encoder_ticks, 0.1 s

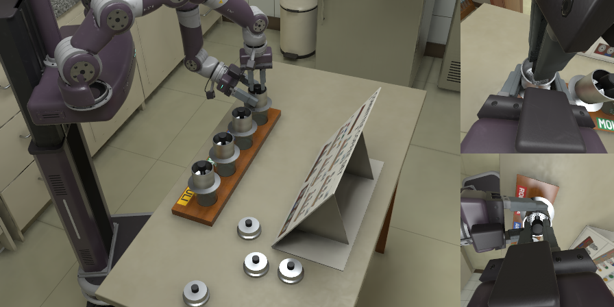R joints -22 46 22 65 0 47 -67, 524 2 159, 0 0 -100, 100 -2 0, 24. L joints -22 37 57 84 -1 -62 0, 522 2 119, 83 -35 -44, -38 -92 0, 59. Torso joints 832. Base. Camera 483 -1380 1137, -3 74 -67, 100 -2 -7
1794,2576,2295,2783,2050,2582,1288,24,1800,2466,2692,3009,2038,1346,2050,59,832,0,0,2048

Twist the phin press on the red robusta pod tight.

1793,2574,2296,2785,2049,2581,1574,12,1800,2467,2692,3007,2040,1344,2049,51,832,0,0,2048
